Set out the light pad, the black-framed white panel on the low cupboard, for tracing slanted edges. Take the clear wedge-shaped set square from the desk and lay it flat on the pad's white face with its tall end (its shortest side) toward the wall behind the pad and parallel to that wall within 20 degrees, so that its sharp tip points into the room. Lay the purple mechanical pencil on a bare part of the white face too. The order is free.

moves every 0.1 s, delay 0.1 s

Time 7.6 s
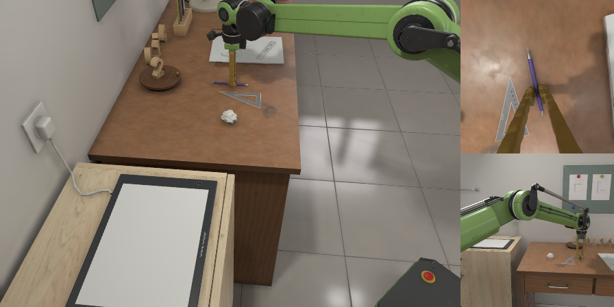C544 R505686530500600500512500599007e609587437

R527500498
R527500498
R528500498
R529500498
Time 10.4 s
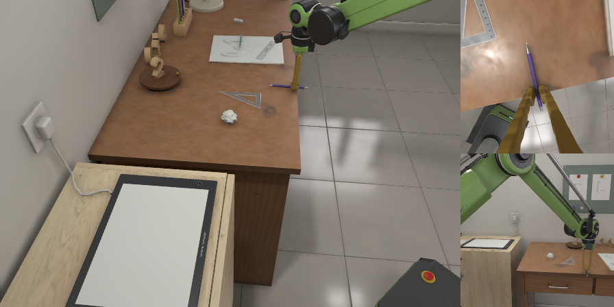C544 R560686525500600500512500599007e637546433

hold
R501499499
hold
hold
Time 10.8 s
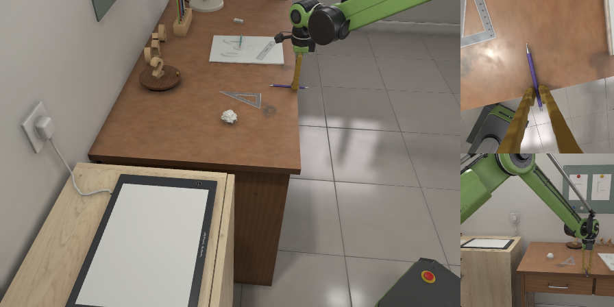C544 R560686525500600500512500599007e637546433

hold
R500499500500500500519
hold
hold
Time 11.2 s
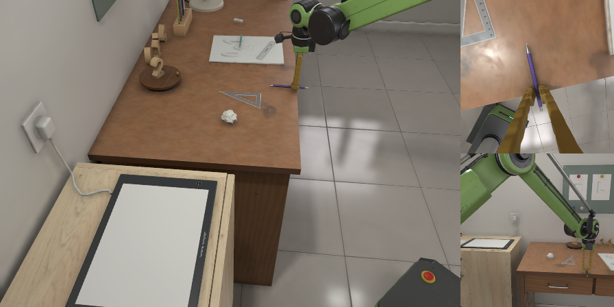C544 R560686525500600500512500599007e637546433

R500499499
hold
hold
hold
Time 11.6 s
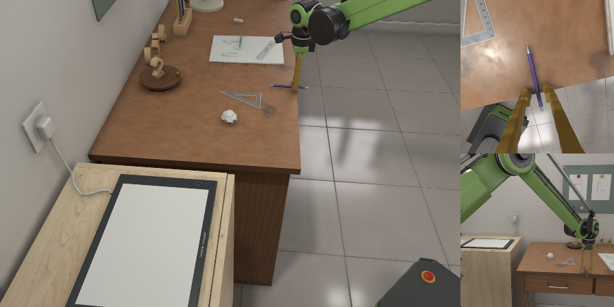C544 R560686525500600500512500599026e637546433

R502497500
R504495500
R510494499
R515496497
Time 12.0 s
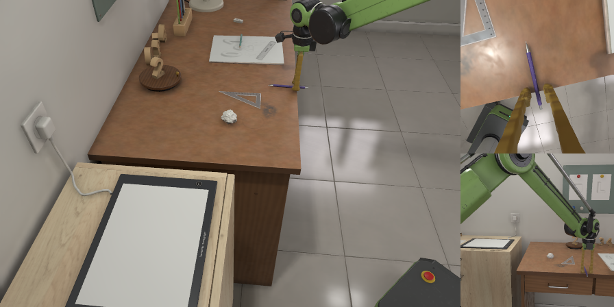C544 R561685525500600500512500599026e637546433

R515501497
R510507499
R504508500
R502505500
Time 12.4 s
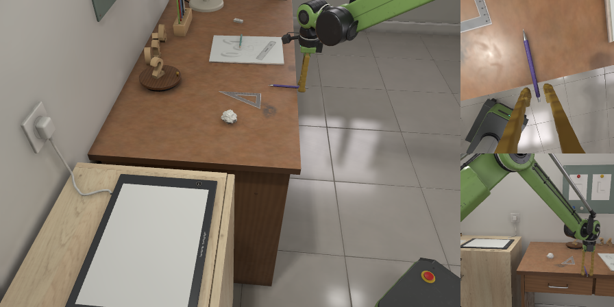C544 R566686524500600500512500599026e640544432

R501502499
hold
hold
hold
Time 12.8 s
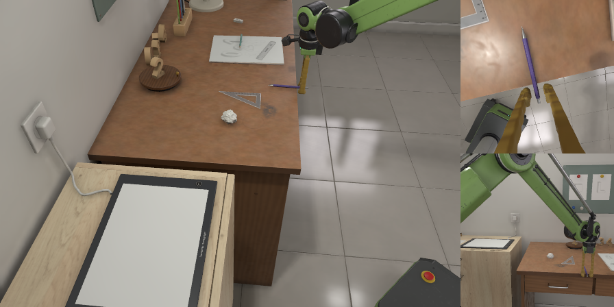C544 R566688524500600500512500599026e639545433

hold
hold
hold
R501499499
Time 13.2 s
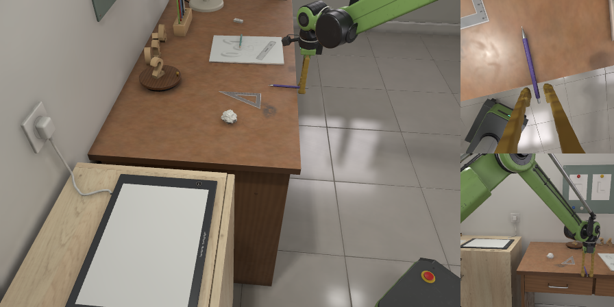C544 R566688524500600500512500599026e639545433

hold
hold
hold
R500498499501500500474
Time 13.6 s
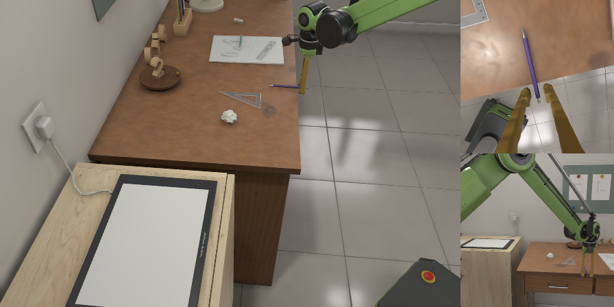C544 R566688524500600500512500599026e639545433

hold
hold
hold
hold
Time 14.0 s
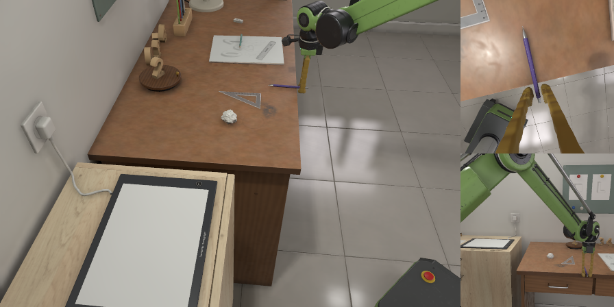C544 R566688524500600500512500599012e639544433

hold
hold
hold
hold
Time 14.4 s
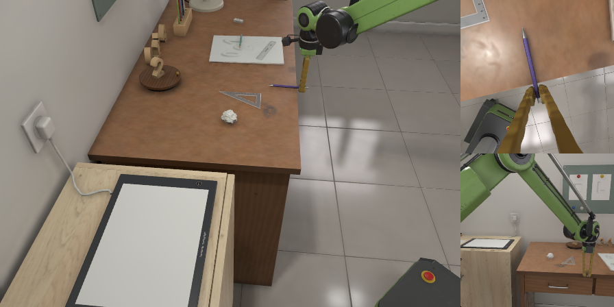C544 R566688524500600500512500599004e639544433

hold
R501493500
R501486500
R500474499
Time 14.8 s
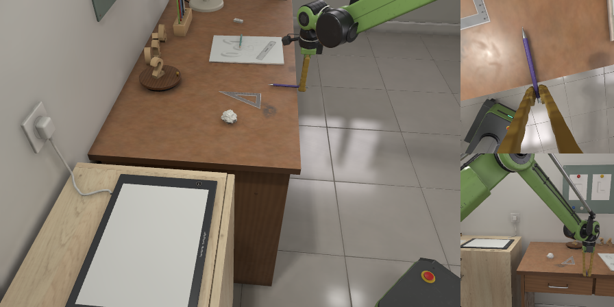C544 R566686524500600500512500599004e639544432

R499463498
R496453493
R491450487
R483454477
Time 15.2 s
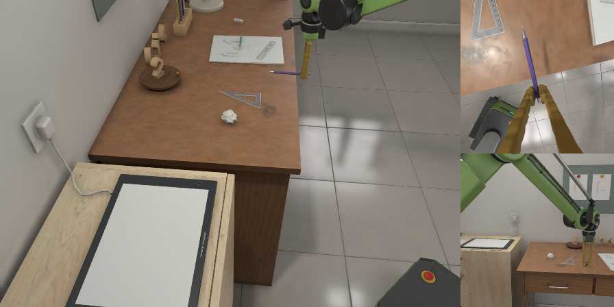C544 R565671522501600500512500599004e643538427

R477464468
R472478462500499500500
R469488457
R467495456499500499500
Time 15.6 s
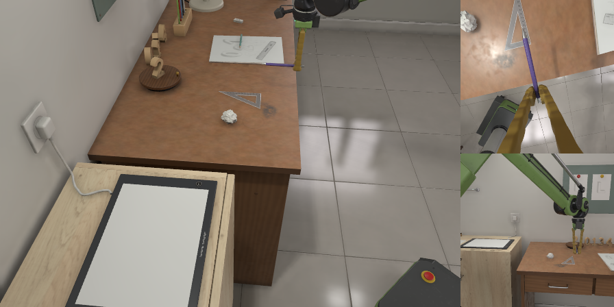C544 R555658509501600501512499599004e643530417

R466498455499500499500
R467499456
R468498455
R467498455499499500500
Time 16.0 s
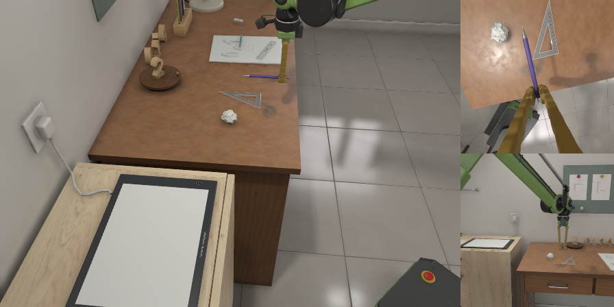C544 R541657491502600500512499599004e638529410

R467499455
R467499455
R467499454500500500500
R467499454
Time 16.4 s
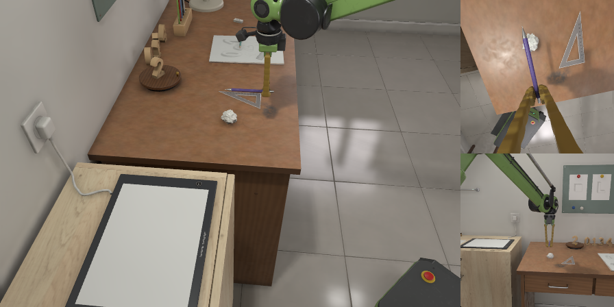C544 R527657472503600500511500599004e633529403

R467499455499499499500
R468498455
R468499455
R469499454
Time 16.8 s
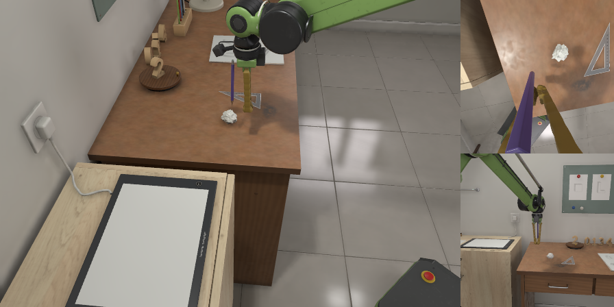C544 R514657453505600500510499600000e626531396

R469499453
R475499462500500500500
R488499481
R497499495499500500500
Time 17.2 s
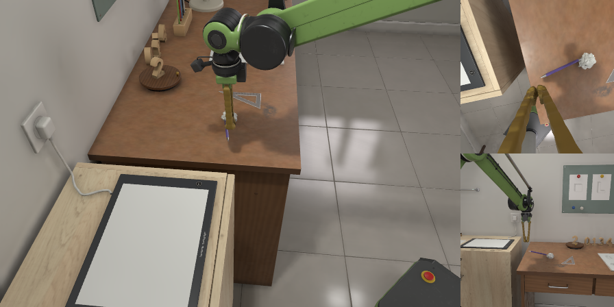C544 R502657437505600501510499600000e620533389

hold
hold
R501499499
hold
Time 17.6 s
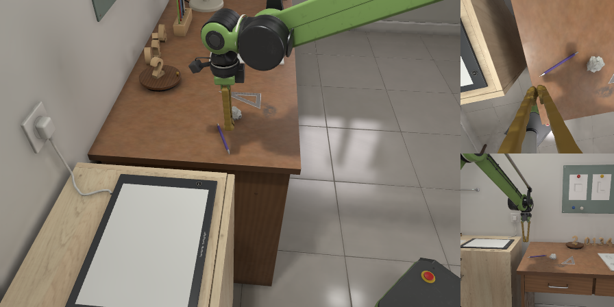C544 R502657436505600500510500600000e619533389

R500499500501500500532
R500499504501501500500
R498499509500504500500
R497499517500511500500
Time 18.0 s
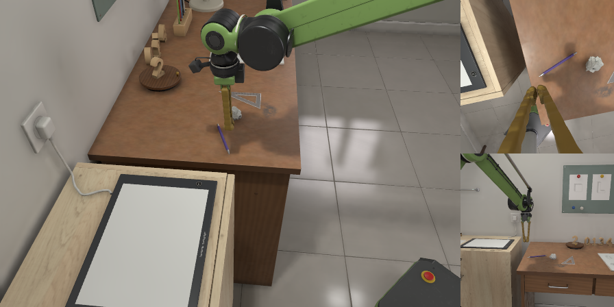C544 R502658437505600500511499599003e619534389

R495501522500519501500
R494503526500527502500
R493505530500531502500
R493507531501533501500
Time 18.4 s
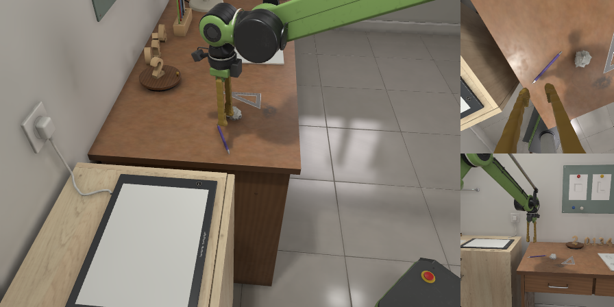C544 R500659447504600498540500591032e617537393

R493511531501534501500
R494516528502534502500
R494520526502534502500
R495522520502532501500
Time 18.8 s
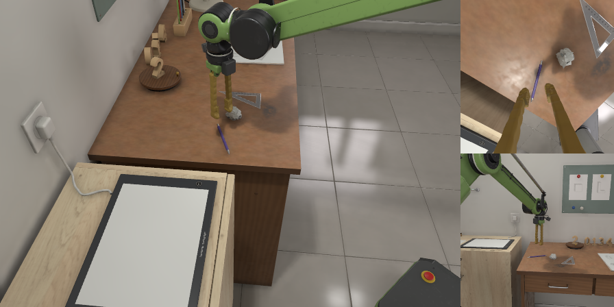C544 R496664460501600499579500562032e614544400

R497524515501529501500
R498525509501521501500
R499525506501512501500
R499520503
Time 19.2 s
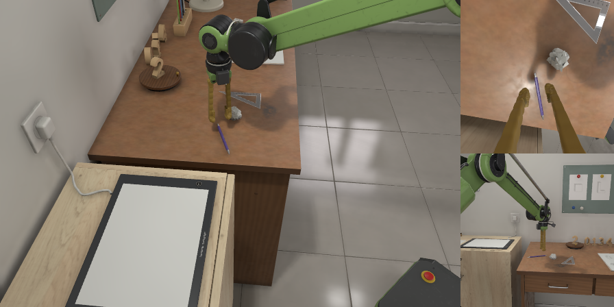C544 R495675466500600499596500530032e610550405

R500512501
R501505500500500500500
hold
hold
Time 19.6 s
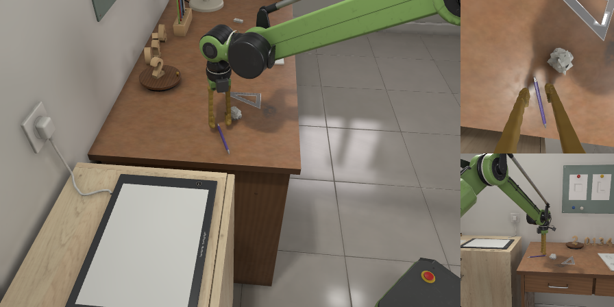C544 R495680467500600500596500527032e608553406

R500501499
R500505500
R500507500
R501508500
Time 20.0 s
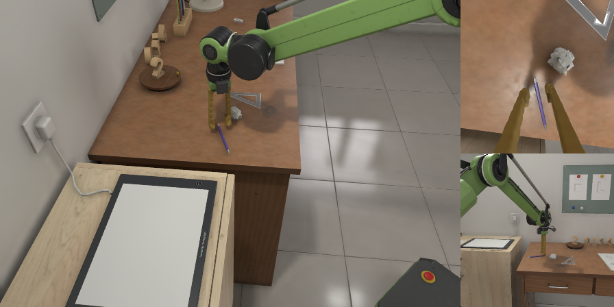C544 R495682467500600500596500527032e608554406

R501507499
R501506499
R500503499
R500501499
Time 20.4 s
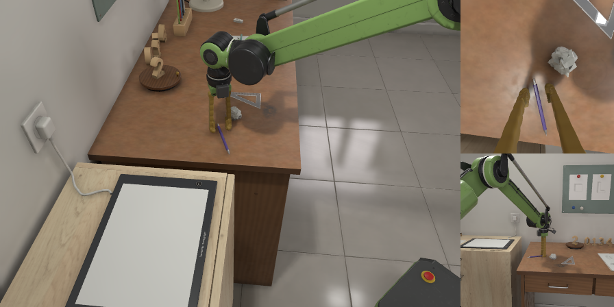C544 R495685467500600500596500528032e607556407

hold
hold
R501499500500500500476
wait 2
R500499499
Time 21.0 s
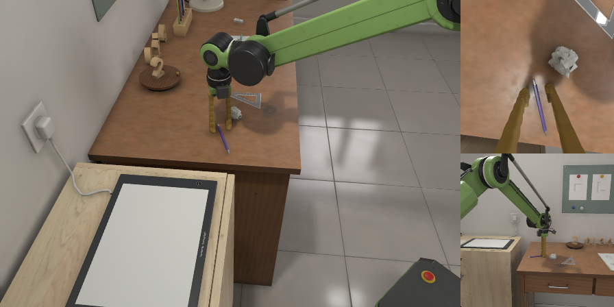C544 R495686467500600500596500528031e607556407

hold
hold
hold
hold
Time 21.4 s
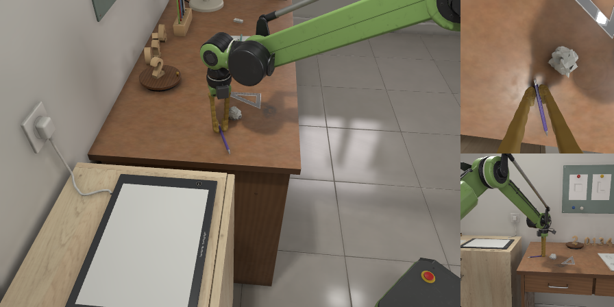C544 R495686467500600500596500528007e607556407

hold
hold
R500499498
R500501496500501500500
R499501491500503500500
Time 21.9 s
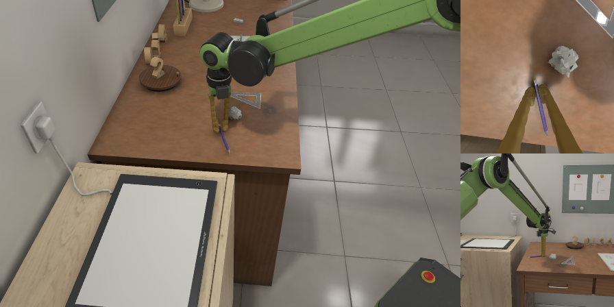C544 R495686466500600500596500527007e607556407

R498501485500506500500
R497501480500508500500
R497500476500509500500
R497500474500509500500
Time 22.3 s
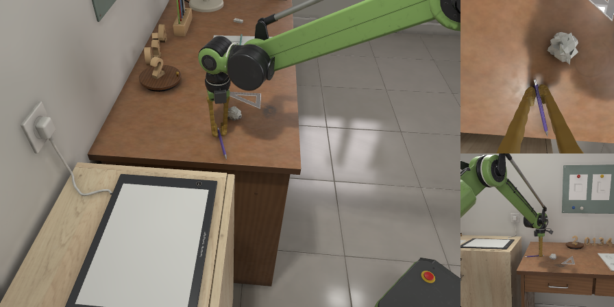C544 R494686461500600500598500519007e606555404

R497499475499509500500
R497500476499509500500
R497500479499509500500
R498499483500507500500
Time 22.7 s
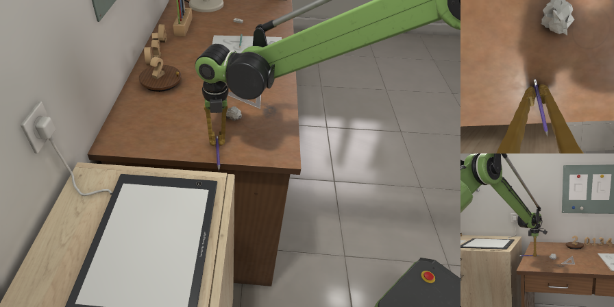C544 R493686451500600500600500506007e606552400

R498500488500504500500
R500500493500502500500
R500500497
hold
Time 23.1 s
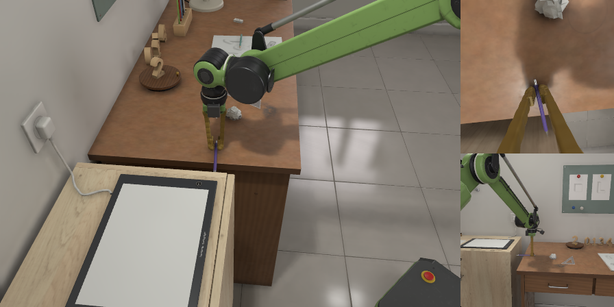C544 R492686447500600500600500500007e606552397

hold
hold
R501499499
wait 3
R500499500500500500519
hold
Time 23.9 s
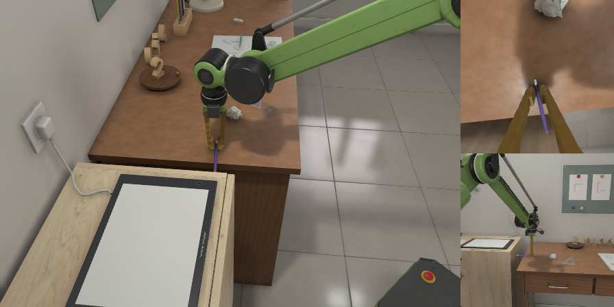C544 R492686446500600500600500500007e606551397

hold
hold
hold
hold
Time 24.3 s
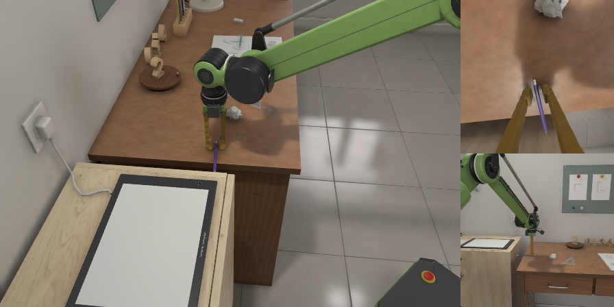C544 R492686446500600500600500500024e606552397

hold
R501497498
R500494496
R500494489
R500496480
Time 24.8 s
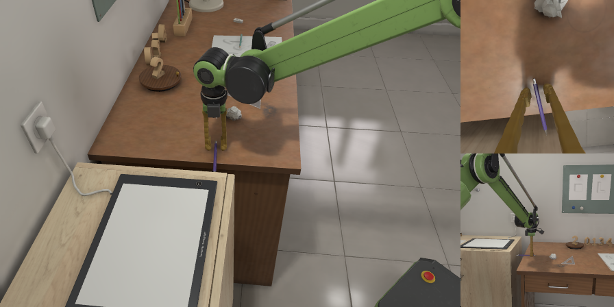C544 R492685446500600500600500500026e606551397

R501498472
R501498470
R500499472
R500499474
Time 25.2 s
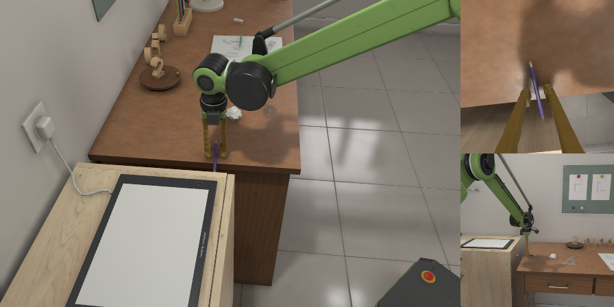C544 R493684436500600500600500500026e606548392

R500502479
R501507487
R501508494
R500506497
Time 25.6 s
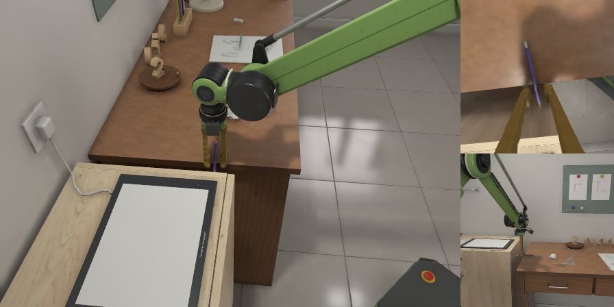C544 R493685428500600500600500500026e606547389

R500502499
hold
hold
R501499499500500501474
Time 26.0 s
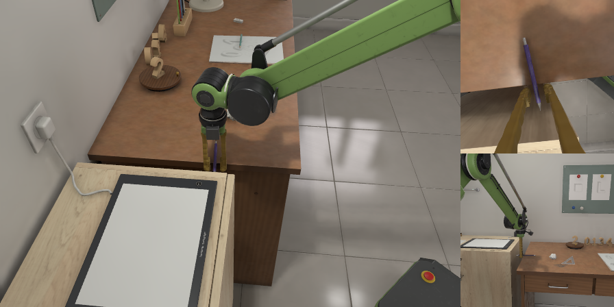C544 R493688427500600500600500500026e605548389

hold
hold
hold
hold
